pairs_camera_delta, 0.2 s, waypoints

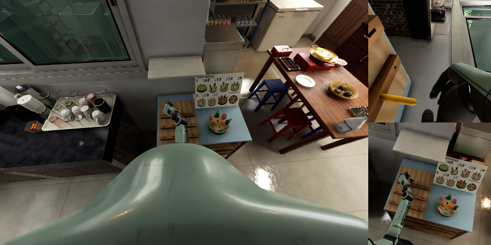R -98 -127 1015, 19 -44 88, -94 -33 4, 14, tips 22 33 128, 23 79 130, 8 52 89, -14 48 80. Camera 952, 0 -50 -86

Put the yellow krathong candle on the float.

position x=+0 y=+3 z=+5 rotation rx=+0.0 ry=-0.3 rz=+0.0 grip=-1 thumb thumb_x=+0 thumb_y=+0 thumb_z=-1 index index_x=+0 index_y=+1 index_z=+0 middle middle_x=+0 middle_y=+0 middle_z=+0 ring ring_x=+0 ring_y=+0 ring_z=+0
